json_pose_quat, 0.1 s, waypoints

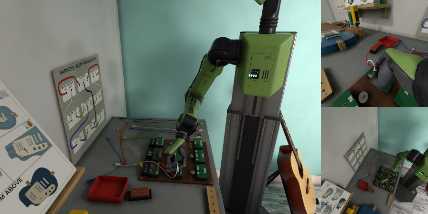R 379 -243 835, 39 40 -83, 73 -69 1, 0, tips 17 37 106, 18 56 109, 7 45 62, -10 43 56. Base. Camera 1025 8 1412, -82 -42 -38, -45 90 -2
{"arm": {"position": [0.379, -0.243, 0.835], "rotation": [0.113, -0.877, -0.380, -0.271], "gripper": 0.000, "thumb": [0.017, 0.037, 0.106], "index": [0.018, 0.056, 0.109], "middle": [0.007, 0.045, 0.062], "ring": [-0.010, 0.043, 0.056]}, "base": [0.000, 0.000, 0.000]}

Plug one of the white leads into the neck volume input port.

{"arm": {"position": [0.378, -0.242, 0.826], "rotation": [0.115, -0.880, -0.373, -0.271], "thumb": [0.020, 0.057, 0.093], "index": [0.024, 0.034, 0.093]}}
